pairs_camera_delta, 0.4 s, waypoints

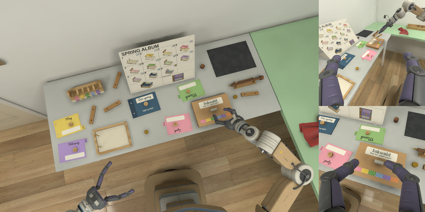R 325 38 1112, -37 -39 84, 86 -48 16, 53, tips 0 -35 146, 0 34 147. L -166 303 878, 73 -56 40, 67 71 -22, 126, tips 0 75 146, 0 -74 147. Base. Camera 1264, 1 -24 -97

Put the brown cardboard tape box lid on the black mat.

R: position x=+4 y=-18 z=+62 rotation rx=-1.9 ry=+5.4 rz=+10.9 grip=+1 thumb thumb_x=+0 thumb_y=+0 thumb_z=+0 index index_x=+0 index_y=+1 index_z=+0 | L: position x=+0 y=+0 z=+0 rotation rx=+0.1 ry=+0.0 rz=+0.1 | base forward=+0 left=+0 turn_left=+0.0
